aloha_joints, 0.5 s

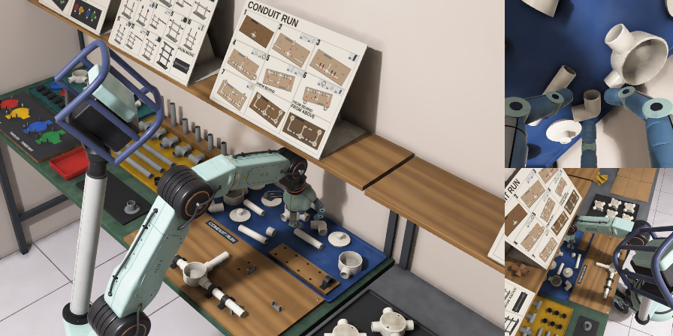R joints -20 14 83 -4 51 -12, 583 198 59, 31 14 -94, 79 51 34, 42, tips 0 -29 146, 25 14 147, -26 15 147. Torso joints 17. Base. Camera -88 -1115 1294, 29 76 -58, 93 -36 0
[-0.350, 0.238, 1.441, -0.063, 0.884, -0.203, 0.29, 0.000, -0.029, 0.146, 0.025, 0.014, 0.147, -0.026, 0.015, 0.147, 0.017, 0.000, 0.000, 0.000]

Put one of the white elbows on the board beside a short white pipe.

[-0.311, 0.330, 1.310, -0.032, 0.861, -0.101, 0.29, 0.000, -0.029, 0.147, 0.025, 0.014, 0.147, -0.026, 0.015, 0.147, 0.017, 0.000, 0.000, 0.000]
